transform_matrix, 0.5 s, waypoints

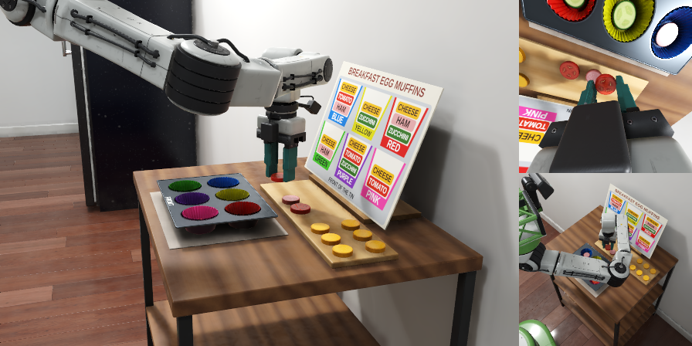R 760 113 72, 0 0 -100, -72 69 0, 38. Base. Camera 699 -1043 442, 1 95 -31, 100 -1 0
matrix: -0.694 -0.720 -0.001 0.760 -0.720 0.694 0.001 0.113 0.000 0.001 -1.000 0.072; gripper: 0.038
base: 0.000 0.000 0.000

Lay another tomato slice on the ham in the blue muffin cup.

matrix: -0.694 -0.720 -0.002 0.656 -0.720 0.694 0.000 0.152 0.001 0.002 -1.000 0.071
